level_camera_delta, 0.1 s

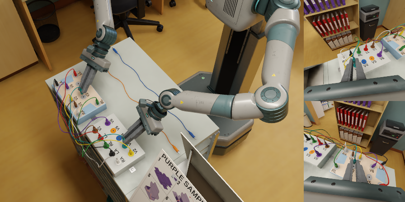R -303 1142 834, -44 71 -55, -78 0 62, 11. L -101 1138 587, -66 71 -26, -37 0 93, 11. Base. Camera 1241, 0 83 56, 100 0 0

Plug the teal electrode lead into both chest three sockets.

R501509501500500500489 L502510501500500500489
